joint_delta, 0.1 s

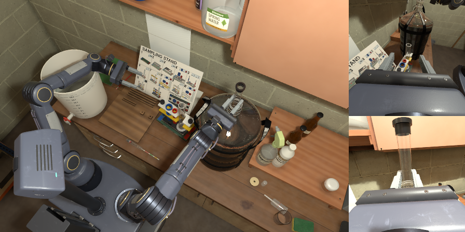R joints 1 3 -7 103 -1 -28 -20, 590 -377 549, 97 -20 16, -21 -98 1, 27. L joints 10 26 6 83 55 69 -106, 553 109 395, 23 -93 -29, -97 -23 -1, 69. Torso joints 580. Base. Camera 8 -456 1448, 39 25 -89, 51 -86 -2

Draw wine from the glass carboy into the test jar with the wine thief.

R500500500500500500500473 B500500500
